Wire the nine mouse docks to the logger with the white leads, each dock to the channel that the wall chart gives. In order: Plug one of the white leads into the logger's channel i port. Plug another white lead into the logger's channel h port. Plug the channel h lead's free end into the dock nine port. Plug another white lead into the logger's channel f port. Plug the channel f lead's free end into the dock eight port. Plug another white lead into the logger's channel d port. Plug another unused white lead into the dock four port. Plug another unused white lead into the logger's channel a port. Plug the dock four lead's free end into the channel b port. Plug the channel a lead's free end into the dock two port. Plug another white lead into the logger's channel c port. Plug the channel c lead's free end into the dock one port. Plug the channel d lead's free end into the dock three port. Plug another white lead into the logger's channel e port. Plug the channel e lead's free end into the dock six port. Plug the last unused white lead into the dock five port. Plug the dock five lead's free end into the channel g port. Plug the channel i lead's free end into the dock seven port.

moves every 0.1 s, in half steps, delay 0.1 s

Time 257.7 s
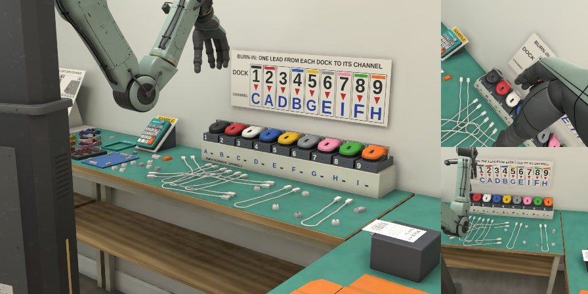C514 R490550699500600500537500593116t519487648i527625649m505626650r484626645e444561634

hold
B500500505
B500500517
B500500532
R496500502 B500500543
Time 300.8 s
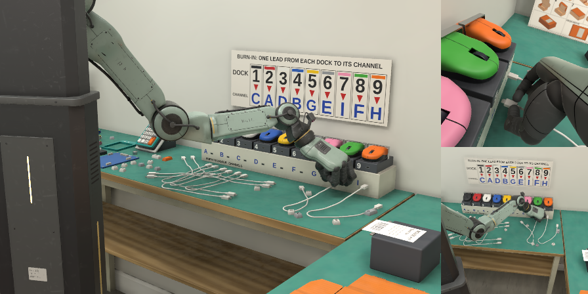C514 R589634658527593526571499430001t523542629i524569631m508554575r486552566e466581640

R504500505
R504498505
R504498505t502512495i502489494r500499501
Rt503514493i503487492
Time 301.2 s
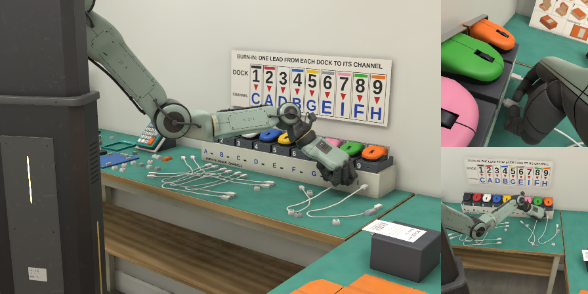C514 R589634659527593526571499430001t522542629i524570631m508554575r486552566e466580640

Rt503516492i503485491
Rt503518491i503483490
Rt504520489i504481488
Rt504521488i504479487
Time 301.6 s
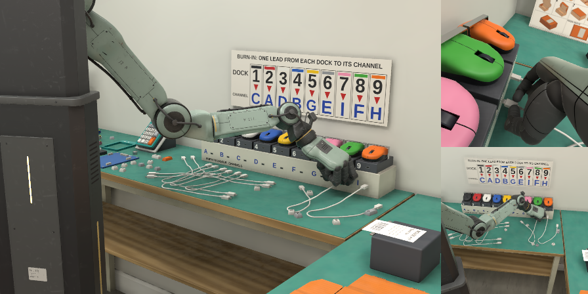C514 R589634659527593526571499429000t522543629i528569631m508554575r486551567e466580640

R501500503i501479486
R495500497
R494500494i504479486
R495500492t504517490i503483489m500501500r500501499
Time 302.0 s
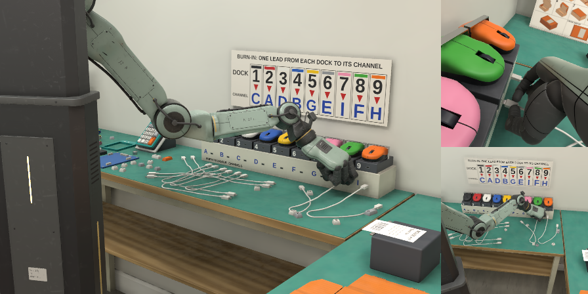C514 R589634659527593526571499430000t522543629i525570632m508554575r486551567e466581640

Rt503513493i502487492m500501499
R498500499t503510495i501490494
hold
Rm500500501
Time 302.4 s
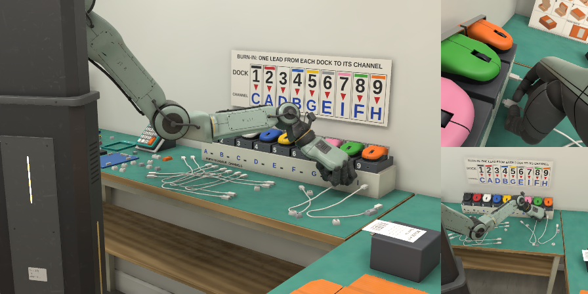C514 R589634658527593526571499430001t523542630i524569631m508555574r486552566e465581639

hold
hold
R500500500502492501500
R500500500503486502500
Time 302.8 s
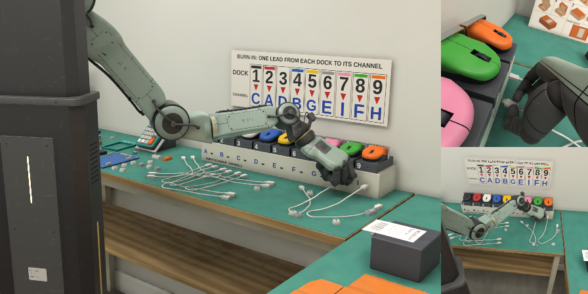C514 R588634658526593527573499431001t524542630i524569631m508555575r486552566e465581639

R502498501504484501500t501512494i502489494r500500501
R501496503503484499500t501511494i502490495
R502498504
R504500505
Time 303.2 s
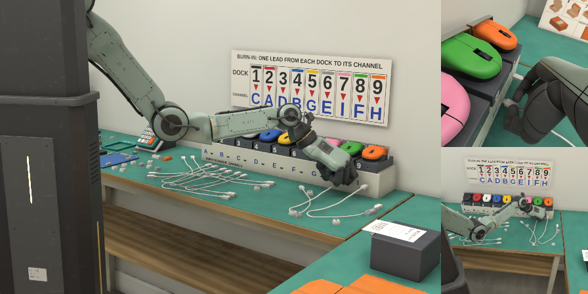C514 R589634659523592531579501439001t524542630i524569631m508555575r486552567e465582637

R505500508
R503500507
Rt501512494i502489494
R502500504500498500500t501514492i502487492
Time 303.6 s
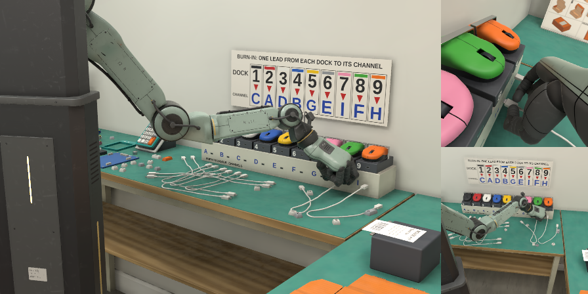C514 R589634659523592531579501439001t524542630i524569631m508555575r486552567e466581637

Rt502516491i503485491
Rt502518490i504483490
R502498504502500501500t502521488i504481488
R505498508501500506500t503522487i505480487
